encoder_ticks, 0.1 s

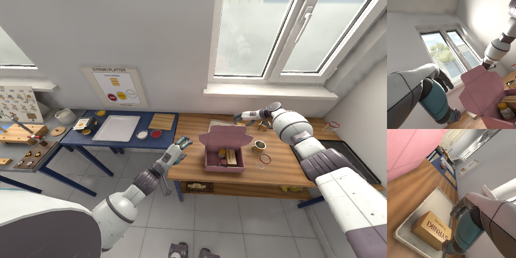R joints 63 26 -49 41 -77 60 76, 873 -222 90, 33 14 -93, 5 98 17, 74, tips 21 11 153, 30 105 155, 6 105 154. L joints -14 30 -13 128 -12 -5 33, 491 122 215, 74 -35 -58, -53 24 -82, 61, tips 21 -17 153, 30 -98 155, 6 -99 155. Torso joints 555. Base. Head 11 48. Camera 123 15 803, 65 12 -75, 18 -98 0
2768,2341,1485,2514,1167,2731,2917,74,21,11,153,30,105,155,6,105,154,1892,2387,1895,3503,1907,1996,2426,61,21,-17,153,30,-98,155,6,-99,155,555,0,0,2048,2168,2598

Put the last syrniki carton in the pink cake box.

2746,2341,1489,2512,1173,2718,2895,74,21,11,153,30,105,155,6,105,155,1892,2387,1896,3503,1908,1997,2427,61,22,-17,153,30,-98,155,6,-99,155,555,0,0,2048,2168,2598
